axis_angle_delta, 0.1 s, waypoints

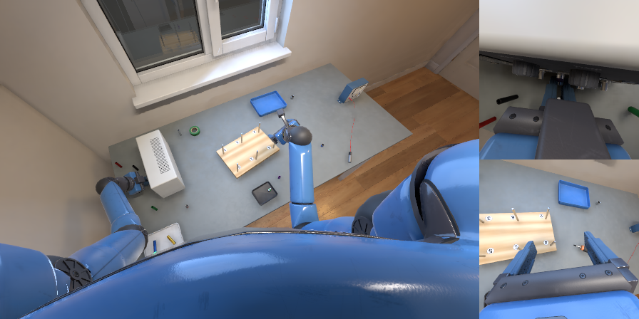R 567 -284 250, 69 -5 -72, 35 -85 39, 94. L 521 374 38, 39 -37 -84, -91 -28 -29, 13. Base. Camera 93 -11 931, 46 -8 -88, -18 -98 0

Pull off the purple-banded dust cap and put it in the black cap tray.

right position: 0.0 0.0 0.0
left position: -0.3 1.4 0.1; rotation: 0.78 -0.31 0.55 0.3; gripper: 0.0
base: 0.0 0.0 0.0
